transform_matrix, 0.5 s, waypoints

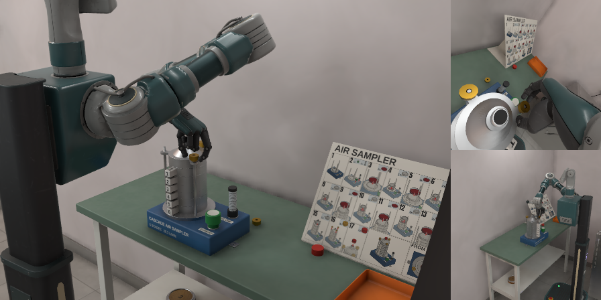R 375 -90 260, 1 1 -100, 13 -99 -1, 38, tips 15 20 124, 24 73 125, 7 74 125, -10 40 66, -21 40 59. Base. Camera -692 -896 772, 78 51 -35, 55 -84 -1
matrix: 0.992 0.126 0.006 0.375 0.126 -0.992 0.007 -0.090 0.007 -0.006 -1.000 0.260; gripper: 0.038; thumb: 0.015 0.020 0.124; index: 0.024 0.073 0.125; middle: 0.007 0.074 0.125; ring: -0.010 0.040 0.066; little: -0.021 0.040 0.059
base: 0.000 0.000 0.000

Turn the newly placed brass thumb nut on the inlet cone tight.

matrix: 0.899 0.437 0.003 0.375 0.437 -0.899 0.008 -0.090 0.006 -0.006 -1.000 0.260; gripper: 0.021; thumb: 0.015 0.028 0.124; index: 0.024 0.063 0.126; middle: 0.006 0.069 0.125; ring: -0.010 0.040 0.065; little: -0.022 0.039 0.059
